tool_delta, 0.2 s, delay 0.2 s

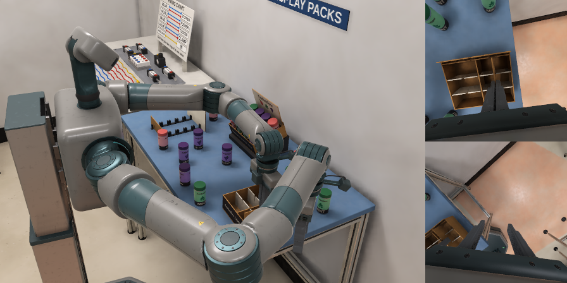R 234 827 842, 0 100 0, -34 0 -94, 66. L 167 937 1088, 0 100 0, 42 1 -91, 2. Base. Camera 1025, 0 53 85, 100 0 0

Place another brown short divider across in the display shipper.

R500500500500500500500 L499500531500500500498 B500500500
